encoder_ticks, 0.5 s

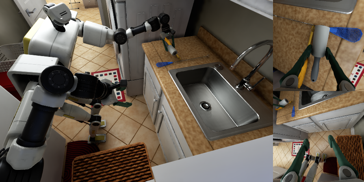R joints 105 87 -28 142 -83 23 -34, 432 -373 1179, 49 36 -79, 21 -93 -30, 74. L joints 101 -7 6 43 8 -94 -85, 875 208 1044, 33 -16 -93, -94 -18 -30, 49. Torso joints 422. Camera 437 -764 1686, 9 63 -77, 99 -15 -1
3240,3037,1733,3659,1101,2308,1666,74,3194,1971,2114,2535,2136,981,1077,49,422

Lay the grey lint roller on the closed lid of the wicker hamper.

3524,2909,1386,3600,1103,2237,1855,74,3139,1949,2075,2680,2182,919,1060,39,421
